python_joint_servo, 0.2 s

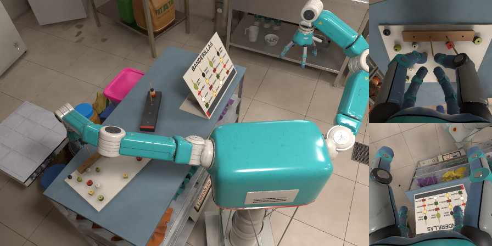R joints 116 55 -69 78 -62 115 146, 439 -204 435, 0 0 -100, 0 100 0, 126, tips 0 -73 123, 72 0 123, 0 72 123, -72 0 123. L joints 54 115 -83 60 -55 79 -42, 218 795 177, 1 -1 -100, 100 6 1, 19, tips 0 17 123, 16 0 123, 0 -16 123, -16 0 123. Torso joints 482. Base. Camera -608 288 1313, 62 2 -78, -3 -100 -5
right.servo_j([2.024, 0.966, -1.197, 1.358, -1.085, 2.015, 2.550])
right.gripper.move(0.126)
right.move_thumb(0.000, -0.073, 0.123)
right.move_index(0.072, 0.000, 0.123)
right.move_middle(0.000, 0.072, 0.123)
right.move_ring(-0.072, 0.000, 0.123)
left.servo_j([0.937, 2.008, -1.455, 1.045, -0.968, 1.371, -0.737])
left.gripper.move(0.019)
left.move_thumb(0.000, 0.017, 0.123)
left.move_index(0.016, 0.000, 0.123)
left.move_middle(0.000, -0.016, 0.123)
left.move_ring(-0.016, 0.000, 0.123)
torso.move(0.482)
base.move(0.000, 0.000, 0.000)

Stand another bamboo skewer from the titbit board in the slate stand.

left.servo_j([0.911, 2.008, -1.486, 1.095, -0.940, 1.302, -0.724])
left.move_middle(0.000, -0.015, 0.123)
